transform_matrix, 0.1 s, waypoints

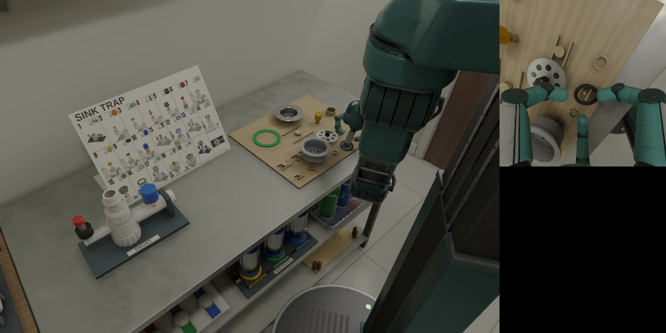R 119 -453 38, 17 -15 -97, -75 62 -23, 47, tips 0 -32 136, 27 16 137, -27 16 136. Base. Camera 171 529 783, 21 -70 -68, -96 -27 -2
matrix: -0.634 -0.754 0.172 0.119 -0.773 0.616 -0.149 -0.453 0.006 -0.228 -0.974 0.038; gripper: 0.047; thumb: 0.000 -0.032 0.136; index: 0.027 0.016 0.137; middle: -0.027 0.016 0.136
base: 0.000 0.000 0.000

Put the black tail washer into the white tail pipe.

matrix: -0.689 -0.714 0.126 0.117 -0.725 0.676 -0.130 -0.454 0.008 -0.181 -0.983 0.018; gripper: 0.046; middle: -0.028 0.016 0.136
